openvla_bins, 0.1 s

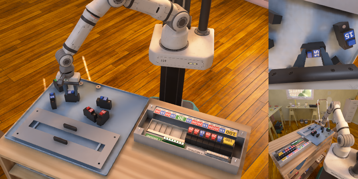R -322 15 1663, 2 73 68, -99 -6 9, 39. Base. Camera 2003, -2 -73 -68

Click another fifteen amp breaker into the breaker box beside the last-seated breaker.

128 126 126 128 128 128 3 128 128 128
